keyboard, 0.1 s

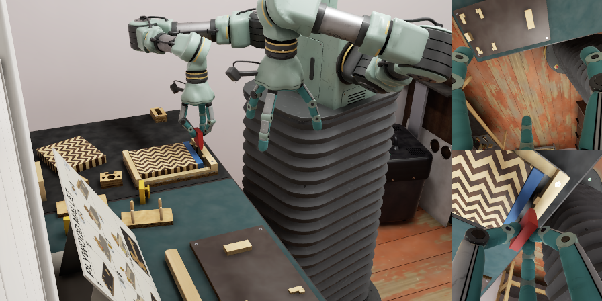R -71 716 1444, 4 99 -11, 93 0 36, 7, tips 0 -17 146, 4 7 143, -6 7 143. L 104 490 1013, 0 100 0, -61 0 80, 142, tips 0 82 147, 71 -41 147, -71 -41 147. Base. Camera 812, 0 47 88, 100 0 0

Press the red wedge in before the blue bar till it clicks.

R> w1 z25
